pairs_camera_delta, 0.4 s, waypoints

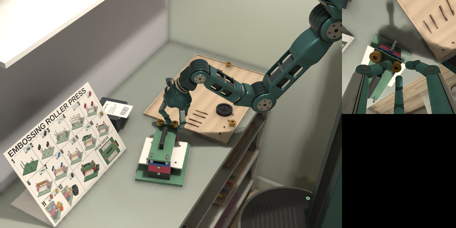R 22 27 1758, -1 77 64, 98 12 -13, 36, tips 0 -28 153, 22 13 152, -22 13 152. Base. Camera 1303, 1 -76 -65

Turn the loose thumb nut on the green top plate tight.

position x=+11 y=-7 z=+9 grip=-1 thumb thumb_x=+0 thumb_y=+2 thumb_z=+0 index index_x=-1 index_y=+0 index_z=+0 middle middle_x=+0 middle_y=+0 middle_z=+0 | base forward=+0 left=+0 turn_left=+0.0
